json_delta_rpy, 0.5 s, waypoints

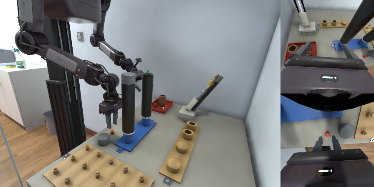R 326 -179 50, 0 0 -100, -25 -97 0, 32. L 419 85 170, 74 -34 -57, -41 -91 0, 110. Base. Camera 617 -699 420, -27 90 -34, 96 29 3

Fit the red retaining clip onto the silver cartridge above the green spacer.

{"right": {"position": {"x": -1.0, "y": -0.1, "z": -42.1}, "rotation": {"roll": 0.0, "pitch": -0.1, "yaw": 0.0}}, "left": {"position": {"x": 0.1, "y": 0.1, "z": 0.0}}, "base": {"forward": -0.1, "left": 0.0, "turn_left": 0.0}}
